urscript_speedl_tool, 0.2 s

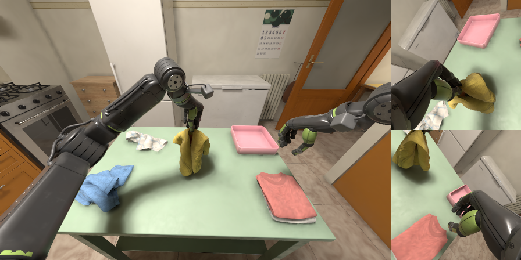R 303 291 309, 0 100 1, -42 -1 91, 24, tips 15 27 124, 21 66 126, 4 67 126, -13 67 121, -28 69 109. L -7 284 409, -5 99 -9, -53 -10 -84, 0, tips 14 -39 125, 21 -51 126, 5 -50 125, -13 -48 122, -28 -49 109. Base. Camera 1306, 0 58 81, 100 0 0

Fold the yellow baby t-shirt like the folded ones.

speedl(in_tool([0.000, 0.000, 0.000, 0.00, 0.00, 0.00]), a=5) # right
rq_move(190) # right
set_thumb([0.000, 0.000, 0.000]) # right
set_index([0.000, 0.000, 0.000]) # right
set_middle([0.000, 0.000, 0.000]) # right
set_ring([0.000, 0.000, 0.000]) # right
set_little([0.000, 0.000, 0.000]) # right
speedl(in_tool([0.000, 0.000, 0.000, 0.00, 0.00, 0.00]), a=5) # left
rq_move(255) # left
set_thumb([0.000, 0.000, 0.000]) # left
set_index([0.000, 0.000, 0.000]) # left
set_middle([0.000, 0.000, 0.000]) # left
set_ring([0.000, 0.000, 0.000]) # left
set_little([0.000, 0.000, 0.000]) # left
set_base([0.000, 0.000, 0.00])
